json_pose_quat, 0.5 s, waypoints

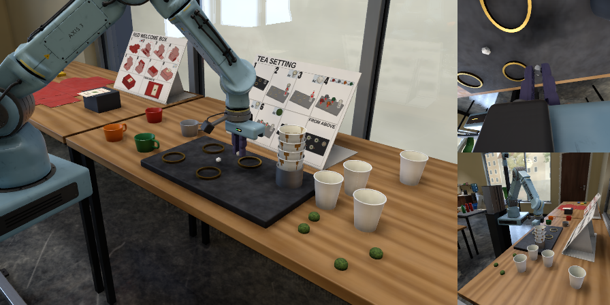R 455 -374 75, 0 0 -100, -18 -98 0, 12. Base. Camera -364 -899 505, 76 51 -41, 56 -83 -1
{"arm": {"position": [0.455, -0.374, 0.075], "rotation": [0.002, 0.996, -0.089, 0.001], "gripper": 0.012}, "base": [0.000, 0.000, 0.000]}

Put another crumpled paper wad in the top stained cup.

{"arm": {"position": [0.479, -0.449, 0.177], "rotation": [0.000, 0.996, -0.088, 0.000], "gripper": 0.008}}
